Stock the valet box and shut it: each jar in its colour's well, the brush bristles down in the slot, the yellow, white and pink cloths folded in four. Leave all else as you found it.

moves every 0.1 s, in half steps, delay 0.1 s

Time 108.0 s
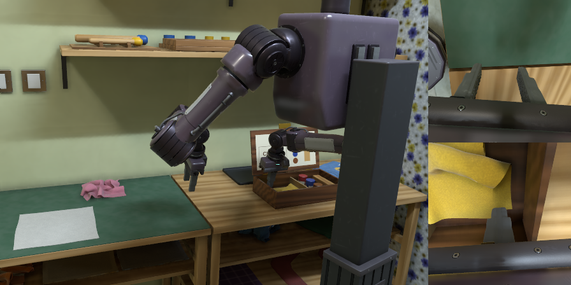C515 R565648647492598518408500461000e623578566 L484625584488596527465471589050e479560490

R510448490
R504470493
R503490497
hold
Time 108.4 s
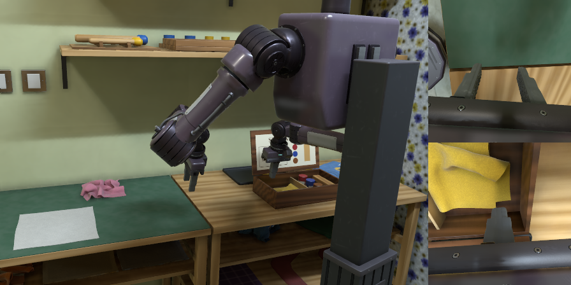C515 R566637645492598518408500461000e624579562 L484625584488596527465471589050e479560490

hold
R498468487 L498498496500500500510
R492440476500500500540 L496498493
R481438462501490499540 L490498490499500501500
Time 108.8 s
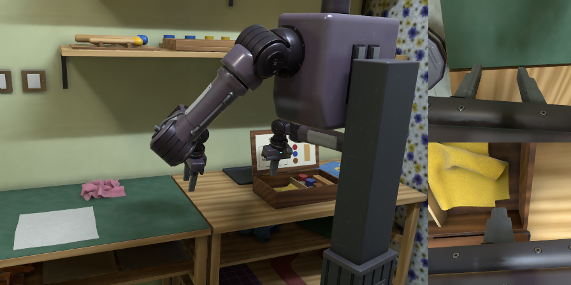C515 R566632644492598518408500461000e624579561 L483625584488596527465471589050e479560490

R466454451503478500540 L488498489
R453476445504458498540 L487498490500498503500
R443492441508442497540 L486500489
R436500437510434498530 L484498488499500501500
